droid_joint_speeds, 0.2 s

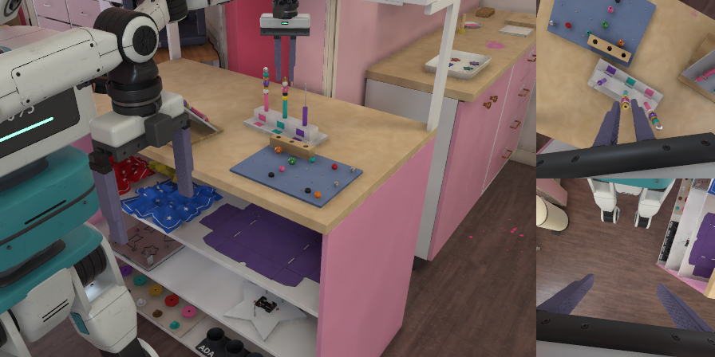R joints 113 7 -87 93 -67 94 -93, 371 37 235, 0 0 -100, 0 100 0, 128. L joints 63 113 -63 63 -82 96 -109, 149 766 172, 0 0 -100, -88 -47 0, 23. Torso joints 378. Base. Camera 853 -380 665, -47 71 -52, 84 55 -1

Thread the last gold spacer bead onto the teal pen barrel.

[0.00, 0.00, 0.00, -0.01, 0.00, 0.00, 0.00, 0.00, -0.01, -0.01, 0.02, -0.01, -0.01, 0.01, 0.00, 0.77, 0.000, 0.000, 0.000, 0.00]
